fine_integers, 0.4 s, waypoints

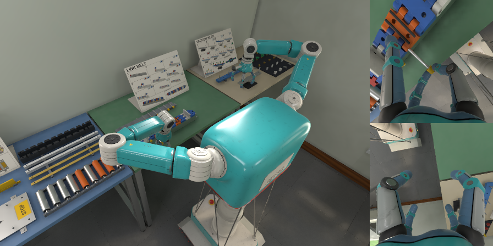R 374 -362 249, -1 -2 -100, 58 -81 1, 96, tips 0 -55 123, 55 0 123, 0 54 123, -55 0 123. L 397 208 61, 22 0 -98, 3 -100 1, 7, tips 0 11 123, 82 0 119, 0 -9 123, -80 0 120. Base. Camera -261 594 951, 55 -45 -70, -62 -79 2
37373,-36243,24909,29763,9591,-200,9610,0,-5516,12316,5519,0,12326,0,5434,12333,-5463,0,12345,39687,20840,6074,31178,416,3447,721,0,1115,12274,8218,0,11933,0,-946,12268,-8030,0,12006,0,0,0

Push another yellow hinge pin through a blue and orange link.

37355,-36228,24920,29762,9591,-200,9622,0,-5492,12318,5546,0,12339,0,5419,12313,-5462,0,12350,40675,20871,6067,31173,413,3471,0,0,-139,11537,8516,0,11699,0,914,11104,-7998,0,12023,5,0,2
